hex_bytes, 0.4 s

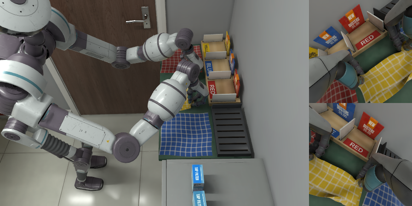R 113 1090 872, -37 93 2, 93 37 -3, 0, tips 17 51 151, 30 65 155, 6 71 152. L 110 1092 1061, -37 93 2, -93 -37 3, 0, tips 22 -48 152, 31 -66 154, 6 -63 153. Base. Camera 1125, -6 78 62, 100 8 0

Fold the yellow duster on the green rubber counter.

7FD8437EA800800800FFF8008008008008008008008008007F77D37EF800800800FFF8027F4803800800800803812801800800800
